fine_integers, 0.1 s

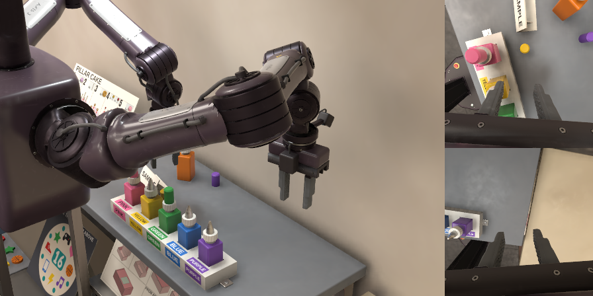R 467 -321 247, 0 0 -100, 23 -97 0, 42. L 437 104 162, 5 15 -99, 94 -35 0, 44. Base. Camera -328 -1072 920, 56 69 -46, 78 -63 0
46683,-32114,24688,31190,3699,-53,4214,43664,10397,16187,-24967,-17378,-1966,4433,0,0,0

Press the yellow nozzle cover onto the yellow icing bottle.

46586,-32241,24701,31198,3693,-43,4214,45892,14358,12535,-23980,-19487,-983,4433,-6,15,-4
